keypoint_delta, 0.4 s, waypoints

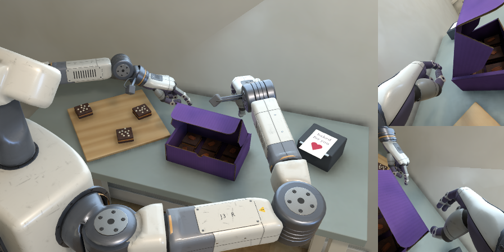R 139 769 978, 3 94 33, -12 -33 94, 44, tips 15 16 124, 23 74 126, 6 75 125, -10 40 66, -21 39 60. L -67 909 1149, 27 96 2, -96 27 -10, 0, tips 33 -78 95, 29 -110 121, 5 -40 64, -10 -38 59, -22 -38 54. Camera 1835, -1 66 75, 100 1 0

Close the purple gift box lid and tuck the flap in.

R422474520507497519523495504t500504500i500497500m500497500r500500500l500500500 L531528520504499495504499490t500500500i500500500m500500500r500500500l500500500
